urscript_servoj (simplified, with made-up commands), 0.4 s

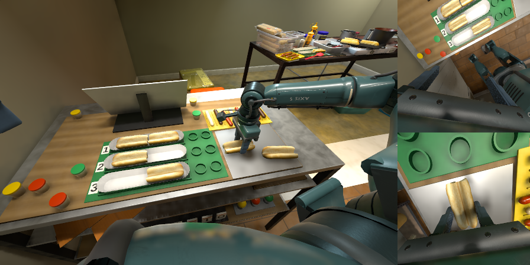R joints 98 70 -113 114 -94 75 -34, 393 -332 38, -1 0 -100, 97 -23 -1, 48. L joints 125 38 -82 104 -54 109 21, 351 140 374, 0 -1 -100, -80 -60 1, 110. Torso joints 404. Base. Head -24 44. Camera 104 -33 476, 66 -29 -70, -41 -91 0
right: servoj([1.7096, 1.2287, -1.9796, 1.9834, -1.6376, 1.3057, -0.5900])
right: rq_move(143)
left: servoj([2.1776, 0.6658, -1.4301, 1.8099, -0.9471, 1.9111, 0.3655])
left: rq_move(0)
set_torso([0.404])
set_base([0.000, 0.000, 0.0000])
set_head([-0.4184, 0.7692])

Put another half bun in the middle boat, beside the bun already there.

right: servoj([1.7665, 1.1926, -1.9219, 2.0048, -1.5725, 1.3958, -0.5449])
right: rq_move(148)
left: servoj([2.1769, 0.6672, -1.4302, 1.8100, -0.9477, 1.9111, 0.3642])
set_base([0.000, 0.000, 0.0002])
